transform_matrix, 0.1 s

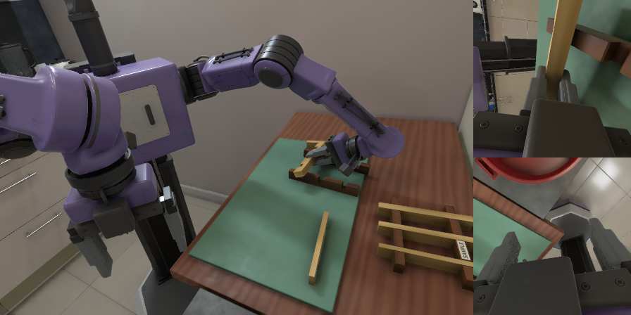R 536 -55 237, 0 1 -100, -21 -98 0, 94. L 310 466 63, -81 -37 -46, 42 19 -89, 18. Base. Camera 835 -24 520, -78 35 -52, 48 87 -14
right matrix: 0.979 -0.205 -0.002 0.536 -0.205 -0.979 0.005 -0.055 -0.003 -0.005 -1.000 0.237; gripper: 0.094
left matrix: -0.412 0.416 -0.811 0.310 0.911 0.189 -0.366 0.466 0.001 -0.890 -0.457 0.063; gripper: 0.018
base: 0.000 0.000 0.000

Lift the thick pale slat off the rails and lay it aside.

right matrix: 0.979 -0.205 -0.001 0.536 -0.205 -0.979 0.006 -0.055 -0.003 -0.005 -1.000 0.237
left matrix: -0.412 0.378 -0.829 0.310 0.911 0.170 -0.375 0.466 0.000 -0.910 -0.414 0.062; gripper: 0.000
